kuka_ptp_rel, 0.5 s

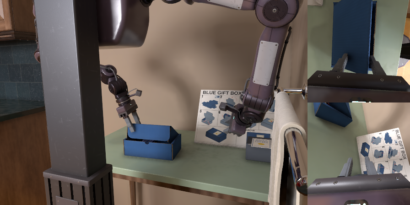R joints -20 73 -43 91 20 25 -13, 384 -354 943, 71 51 -49, 60 -8 79, 34. L joints 38 44 -82 101 -42 -30 33, 369 66 911, 14 -34 -93, -99 -4 -13, 60. Torso joints 945. Base. Camera -649 -485 1226, 90 40 -17, 40 -92 -3

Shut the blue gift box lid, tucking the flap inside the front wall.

R: PTP_REL {A1 -4.79, A2 -17.32, A3 1.00, A4 -13.03, A5 31.06, A6 -12.78, A7 -10.18}
L: PTP_REL {A1 -3.57, A2 1.62, A3 -4.12, A4 1.26, A5 14.85, A6 -4.43, A7 -9.78}
L: GRIP(82.1)
